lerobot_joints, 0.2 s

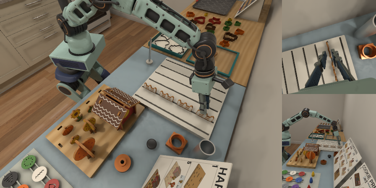R joints 31 52 21 64 -23 48 15, 712 -254 91, 32 -13 -94, -38 -92 -1, 22. Torso joints 335. Base. Camera 512 -628 609, -12 60 -79, 98 21 0
{"j1.pos": 31.0, "j2.pos": 51.7, "j3.pos": 20.9, "j4.pos": 63.9, "j5.pos": -22.7, "j6.pos": 47.5, "j7.pos": 14.5, "grip.pos": 16, "t1.pos": 335.4, "forward.pos": 0.0, "left.pos": 0.0, "turn_left.pos": 0.0}

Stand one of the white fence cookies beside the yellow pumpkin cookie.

{"j1.pos": 30.3, "j2.pos": 54.7, "j3.pos": 20.4, "j4.pos": 61.1, "j5.pos": -22.8, "j6.pos": 47.8, "j7.pos": 14.1, "grip.pos": 16, "t1.pos": 335.4, "forward.pos": -0.2, "left.pos": 0.0, "turn_left.pos": 0.0}
